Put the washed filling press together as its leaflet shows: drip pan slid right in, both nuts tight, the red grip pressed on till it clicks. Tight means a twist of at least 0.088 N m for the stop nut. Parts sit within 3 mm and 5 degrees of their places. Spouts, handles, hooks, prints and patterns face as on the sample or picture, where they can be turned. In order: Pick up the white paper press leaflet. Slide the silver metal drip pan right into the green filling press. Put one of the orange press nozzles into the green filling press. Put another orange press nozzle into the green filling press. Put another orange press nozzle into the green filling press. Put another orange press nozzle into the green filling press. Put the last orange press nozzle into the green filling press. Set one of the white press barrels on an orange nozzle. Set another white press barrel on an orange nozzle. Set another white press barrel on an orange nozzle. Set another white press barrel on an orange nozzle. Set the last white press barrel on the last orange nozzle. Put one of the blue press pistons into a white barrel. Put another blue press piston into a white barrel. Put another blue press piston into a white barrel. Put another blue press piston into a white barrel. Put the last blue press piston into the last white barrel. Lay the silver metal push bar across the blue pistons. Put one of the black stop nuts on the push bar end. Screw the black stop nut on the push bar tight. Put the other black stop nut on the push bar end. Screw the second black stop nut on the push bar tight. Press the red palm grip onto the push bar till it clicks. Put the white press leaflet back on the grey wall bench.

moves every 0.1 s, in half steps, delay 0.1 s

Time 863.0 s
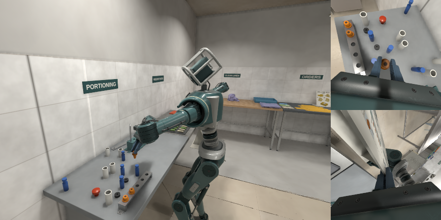C515 R585614613512568428580450467003e635539620 L448622471452582468445501583023e474568417

L483482614502538500500
L483484616500538500500e456498579
L485486616500538500500e462496581
L487486616502538500500e470496577
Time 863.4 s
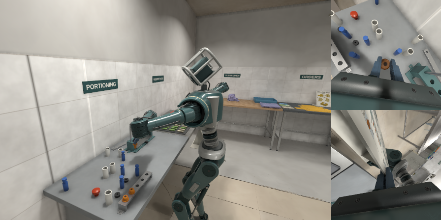C515 R585614613512568428580450467003e635539621 L445618496445582482470501595023e465568434

L487488616502538500500e474492575
L489490616500538500500e478494575
L491490616500538500500e484498578
L493492616502538500500e488494572
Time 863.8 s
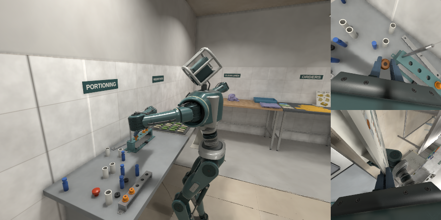C515 R585614613512568428580450467003e635539621 L442616518443582496495501600023e461567446

L495496616502538500500
L497500616502538500500
L497506616502538500500
L499512614500538500500
